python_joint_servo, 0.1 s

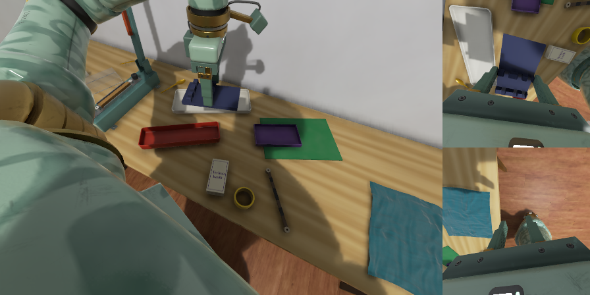R joints 136 96 -89 130 -130 140 -143, 402 -417 175, -1 0 -100, -81 -58 0, 40. L joints 121 70 -76 130 -123 132 -39, 455 291 174, -2 1 -100, -80 -60 1, 75. Torso joints 72. Base. Camera 254 48 421, 36 37 -86, 72 -69 0
right.servo_j([2.379, 1.673, -1.546, 2.269, -2.267, 2.435, -2.490])
right.gripper.move(0.040)
left.servo_j([2.109, 1.214, -1.323, 2.266, -2.143, 2.299, -0.676])
left.gripper.move(0.075)
torso.move(0.072)
base.move(0.000, 0.000, 0.000)

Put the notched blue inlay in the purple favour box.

right.servo_j([2.380, 1.669, -1.543, 2.274, -2.268, 2.441, -2.486])
left.servo_j([2.104, 1.226, -1.318, 2.269, -2.139, 2.288, -0.679])
left.gripper.move(0.072)
base.move(0.001, -0.010, -0.009)
